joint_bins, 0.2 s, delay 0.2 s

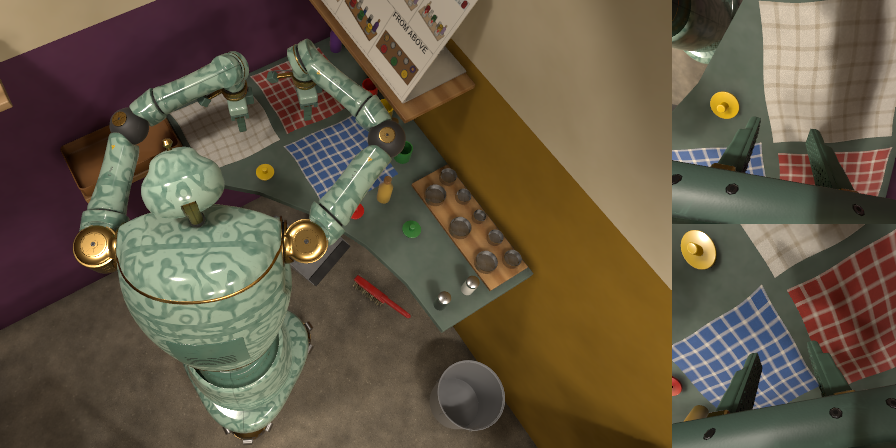R joints 131 46 -99 94 -114 121 -94, 551 -254 145, 0 1 -100, 99 17 1, 51. L joints 116 -5 -75 68 145 -136 46, 523 -73 142, 0 0 -100, 99 17 0, 51. Torso joints 181. Base. Camera -388 -242 1451, 40 -5 -91, -6 -100 3

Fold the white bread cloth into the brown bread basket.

128 128 128 128 128 128 128 118 128 128 128 128 128 128 128 118 128 131 127 131
